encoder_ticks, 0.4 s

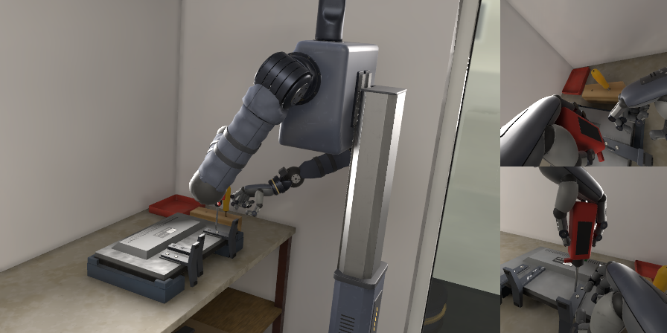R joints -21 44 -30 106 33 -5 32, 351 -154 166, 14 60 -79, 97 8 24, 16, tips 17 25 107, 17 69 108, 6 43 74, -10 40 66, -22 39 59. L joints 29 7 -65 100 15 -71 25, 415 -119 252, 0 0 -100, -70 71 0, 36, tips 10 -21 124, 22 -72 126, 4 -73 125, -13 -71 121, -28 -69 109. Torso joints 927. Base. Camera -423 1335 794, 43 -86 -27, -88 -47 7
1810,2546,1709,3258,2420,1994,2415,16,17,25,107,17,69,108,6,43,74,-10,40,66,-22,39,59,2383,2130,1304,3187,2217,1237,2334,36,10,-21,124,22,-72,126,4,-73,125,-13,-71,121,-28,-69,109,927,0,0,2048

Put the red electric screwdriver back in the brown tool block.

1809,2545,1710,3259,2419,1993,2415,16,18,25,106,17,69,108,6,43,74,-10,40,66,-21,39,59,2417,2136,1335,3261,2265,1155,2323,21,15,-50,116,21,-57,122,4,-65,123,-12,-65,119,-28,-69,109,927,0,0,2048
